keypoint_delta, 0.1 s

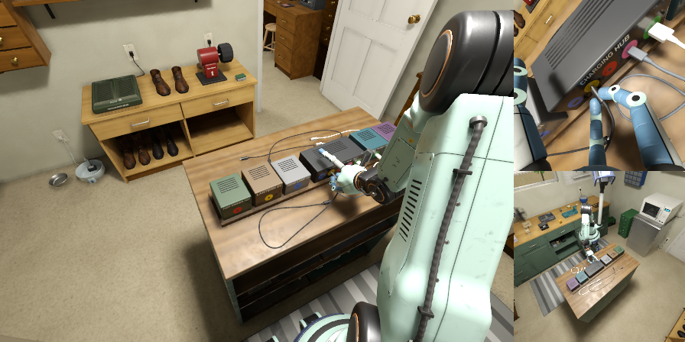R 274 611 517, -16 70 69, 56 65 -52, 69, tips 0 -106 132, 10 1 143, -11 -1 144. Base. Camera 1527, 0 75 67, 100 0 0

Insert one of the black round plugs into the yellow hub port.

R500500502502503498497497503t500501500i483496490m518498491 B500500500
